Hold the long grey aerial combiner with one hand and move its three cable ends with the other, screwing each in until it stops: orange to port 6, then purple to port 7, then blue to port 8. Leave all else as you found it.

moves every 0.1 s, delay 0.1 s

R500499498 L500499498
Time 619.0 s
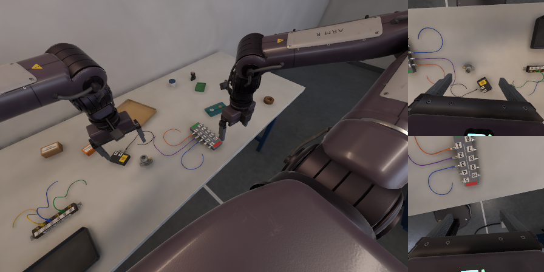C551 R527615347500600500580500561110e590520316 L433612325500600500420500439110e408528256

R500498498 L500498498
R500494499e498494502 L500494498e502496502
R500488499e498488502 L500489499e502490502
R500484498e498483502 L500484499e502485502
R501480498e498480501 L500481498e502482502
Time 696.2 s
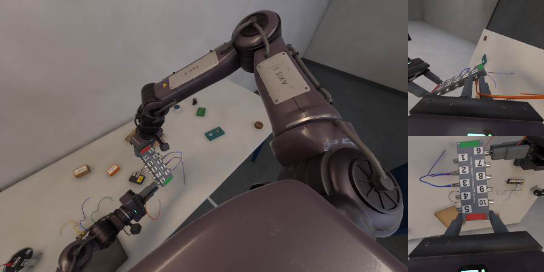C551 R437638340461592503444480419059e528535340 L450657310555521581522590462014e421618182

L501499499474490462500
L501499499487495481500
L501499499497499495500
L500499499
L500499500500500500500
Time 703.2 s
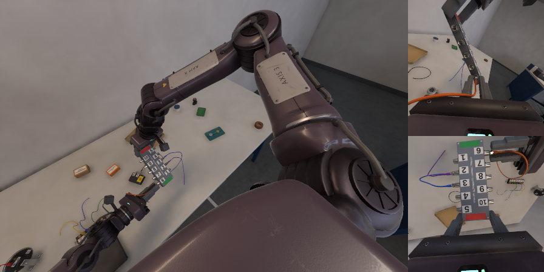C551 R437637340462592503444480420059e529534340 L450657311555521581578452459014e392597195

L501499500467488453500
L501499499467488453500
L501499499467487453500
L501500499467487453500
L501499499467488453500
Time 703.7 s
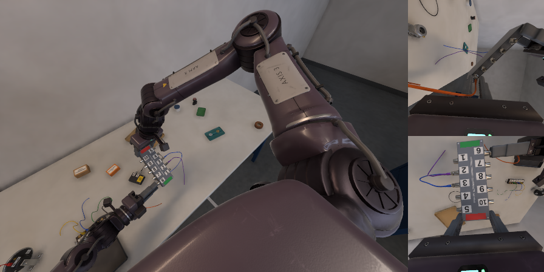C551 R437637340462592503444480420059e528534340 L450657310555521581506402521014e397602190

L501499499468488453500e508507497
L501499500468488453500
L501500500467488453500
L501500499467488453500
L501499499467488453500
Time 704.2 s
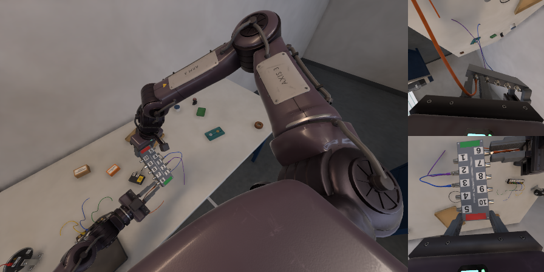C551 R437638340462592503444480420059e528535340 L450657311555521581428464559014e402606187

L501499499467488453500
L500500499467488453500
L501500499467488453500
L501499499467488453500e513510499
L501499500468488453500
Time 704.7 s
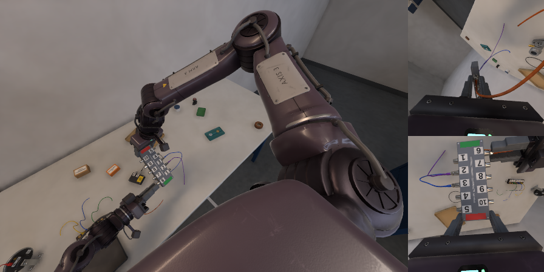C551 R437638340462592503444480420059e528535340 L450657311555521580431566530014e410612184

L501499500468487453500
L501499499467487452500
L501499499467488452500
L501499499468488453500e516509504
L501499499468488453500
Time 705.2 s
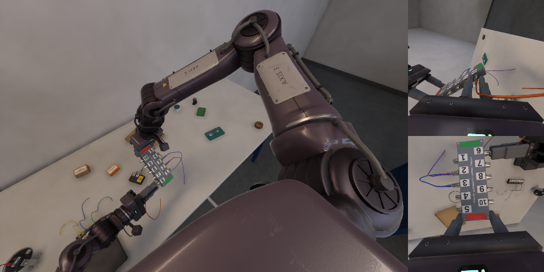C551 R437637340462592503444480420059e528534340 L450657311555521581513594467014e420618183

L501500499469489455500
L501499500480493471500
L501499499492497489500
L500499499
hold
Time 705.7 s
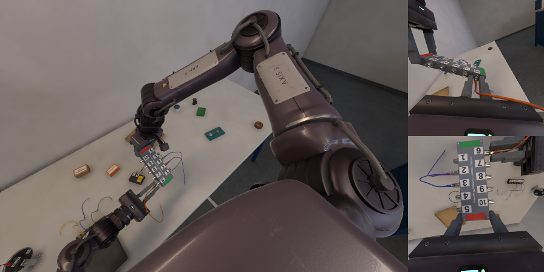C551 R436637340462592503444480420059e528534340 L450657311555521581567547442014e427621183

hold
hold
hold
hold
hold
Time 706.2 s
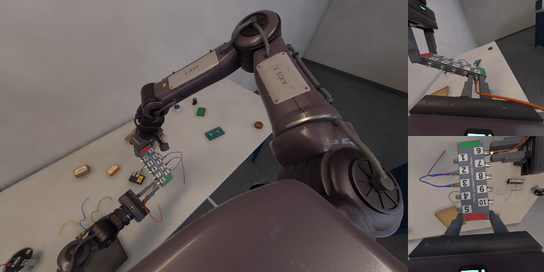C551 R437637340462592503444480420059e528534340 L450657311555521581567547442014e427621183

hold
hold
hold
hold
hold
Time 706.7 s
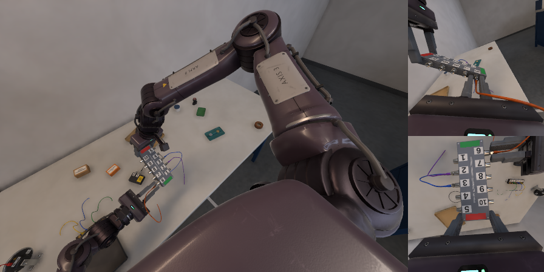C551 R437637340462592503444480420059e528534340 L450657311555521581567547442014e427621183

hold
hold
hold
L501499499500500500486
hold
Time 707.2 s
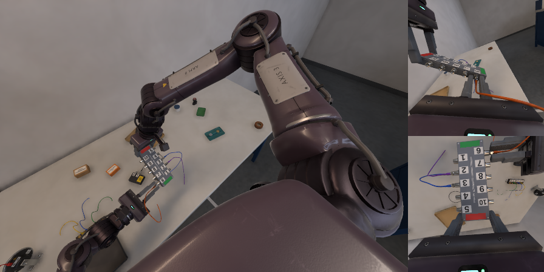C551 R437637340462592503444480420059e528534340 L450657311555521581567547442014e427621183

hold
hold
hold
hold
L501500499504501505500
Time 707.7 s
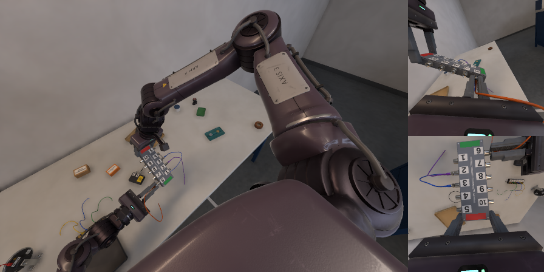C551 R436637340462592503444480420059e528534340 L450657311555521581567547442007e427621183

L501500499516506522500
L500499499527510539500
L500499499531512546500
L501499499532512547500e478489502
L501499499533512547500
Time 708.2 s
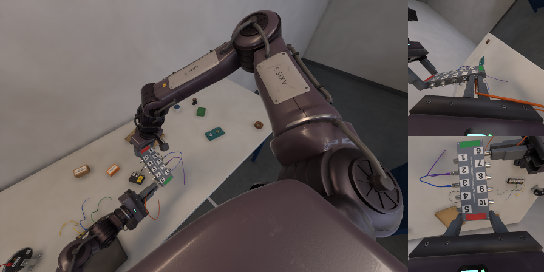C551 R436637340461592503444479420059e528534340 L450657311556521581526588459007e421618183

L500499499533512547500
L501499499532512547500
L501499500532512547500
L501499500533512547500
L501499499533512547500
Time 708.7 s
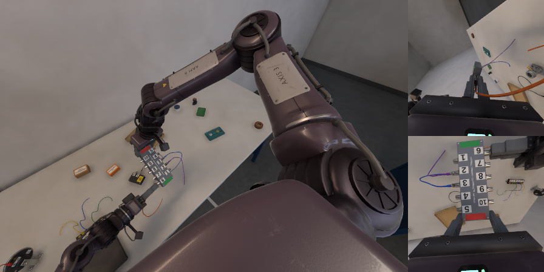C551 R437638340462592503444479420059e528535340 L450657311556521580441578521007e411613184

L501498499533512546500
L501498499533512547500e484489508
L501498500533512547500
L501499500533512547500
L501499500533512547500
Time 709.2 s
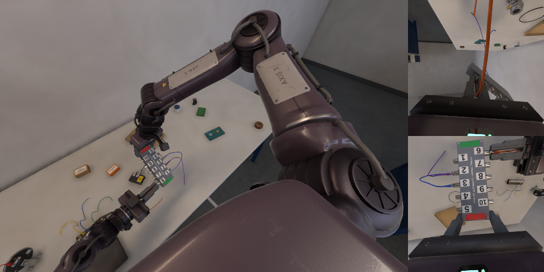C551 R437637340462592503444479420059e528534340 L450657311556521580422481559007e403607186

L501499499532511547500
L501499499532511546500
L501499499533512547500
L501499499533513547500
L501499499533512547500
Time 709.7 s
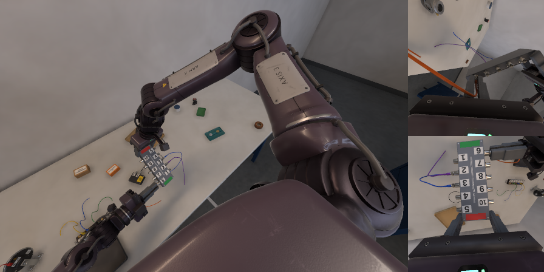C551 R437638340462592503444479420059e528534340 L450657311555521581490406531007e398603190

L501500499533512547500
L502500499532512547500e490491512
L501500499532512547500
L501499499532512547500
L501499499532512547500
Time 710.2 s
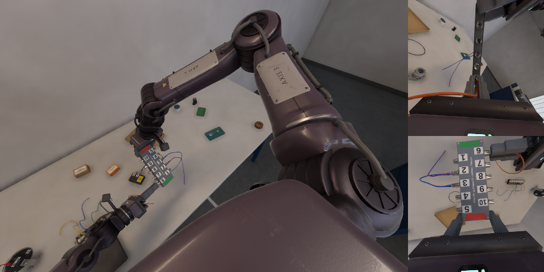C551 R437637340462592503444479420059e528534340 L450657311555521581570435469007e393597194

L502500499532512547500
L501500499533512547500
L501500499531512544500
L501500499523509533500
L501499499515506523500
